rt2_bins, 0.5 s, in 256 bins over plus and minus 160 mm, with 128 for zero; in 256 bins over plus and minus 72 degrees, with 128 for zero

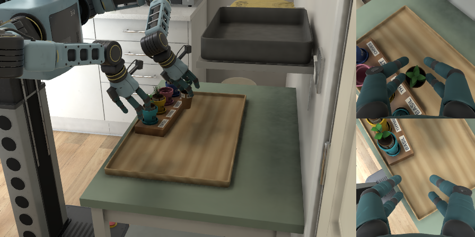R 376 -127 160, 21 36 -91, 87 -50 0, 50, tips 19 -33 131, 19 33 131, -19 33 131, -19 -33 131. L 496 101 145, 42 41 -81, 72 -70 1, 25, tips 18 22 130, 19 -20 129, -19 -27 131, -19 27 131. Base. Camera 768 -1251 712, -20 87 -45, 98 22 -2

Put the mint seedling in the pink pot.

0 128 128 128 128 128 128 141 128 128 128 128 128 128 128 128 128 128 128 128 67 184 151 132 125 163 197 128 128 128 128 128 128 128 128 128 128 128 128 128 128 128
